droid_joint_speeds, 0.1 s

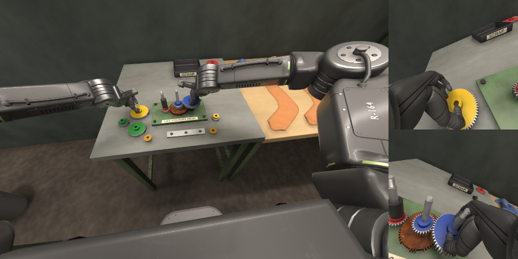R joints 103 33 -110 106 58 -58 102, 572 -56 67, 5 29 -96, 98 -17 0, 12, tips 14 21 92, 14 54 93, 5 38 53, -8 36 47, -18 35 43. L joints 107 48 -122 104 57 -46 95, 592 184 37, 7 -28 -96, -97 -25 0, 23, tips 14 -15 91, 13 -64 92, 6 -37 62, -8 -34 55, -18 -33 50. Torso joints 612. Base. Camera 127 -10 453, 59 -8 -80, -14 -99 0

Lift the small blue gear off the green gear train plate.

[0.07, 0.03, 0.03, 0.03, 0.10, -0.04, -0.06, 1.00, 0.000, 0.000, 0.000, 0.000, 0.000, 0.000, 0.000, 0.000, 0.000, 0.000, 0.000, 0.000, 0.000, 0.000, 0.000, 0.12, -0.03, 0.06, 0.06, 0.09, -0.23, 0.13, 0.71, 0.000, 0.000, 0.000, 0.000, 0.000, 0.000, 0.000, 0.000, 0.000, 0.000, 0.000, 0.000, 0.000, 0.000, 0.000, 0.001, 0.000, 0.000, 0.00]
